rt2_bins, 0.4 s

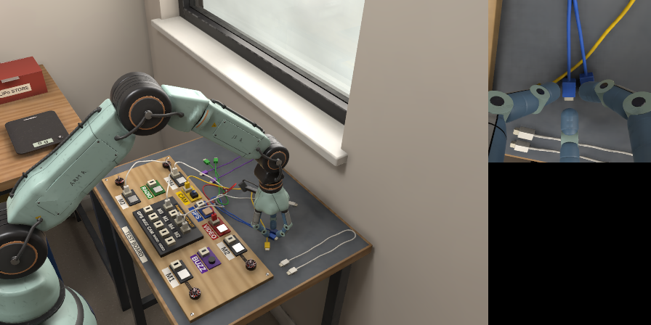R 476 -299 30, 0 -9 -100, 87 -49 4, 22, tips 0 -19 146, 16 9 146, -16 9 147. Base. Camera -279 -744 934, 64 46 -61, 58 -81 0

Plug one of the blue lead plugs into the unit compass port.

0 136 131 129 96 127 130 216 128 128 128 128 128 128 128 128 128 128 128 128
